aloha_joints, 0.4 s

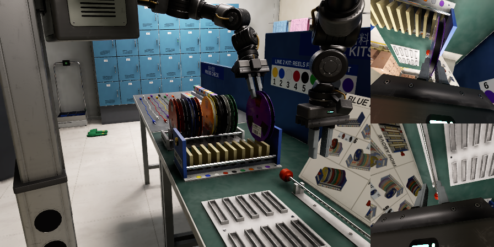R joints 84 48 -119 93 -56 -6 58, 488 -396 142, 0 0 -100, -97 24 0, 22. L joints 83 -1 -106 60 -49 21 52, 571 -78 227, -12 -48 -87, 97 -24 0, 14. Torso joints 924. Base. Camera -99 -819 413, 45 85 -28, 88 -47 -3
[1.446, -0.009, -1.850, 1.041, -0.864, 0.367, 0.914, 0.13, 1.461, 0.836, -2.077, 1.617, -0.982, -0.102, 1.011, 0.20, 0.924, 0.000, 0.000, 0.000]

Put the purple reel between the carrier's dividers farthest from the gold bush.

[1.352, -0.046, -1.894, 0.923, -0.805, 0.375, 0.840, 0.09, 1.461, 0.838, -2.077, 1.619, -0.982, -0.103, 1.012, 0.20, 0.924, 0.000, 0.000, 0.000]
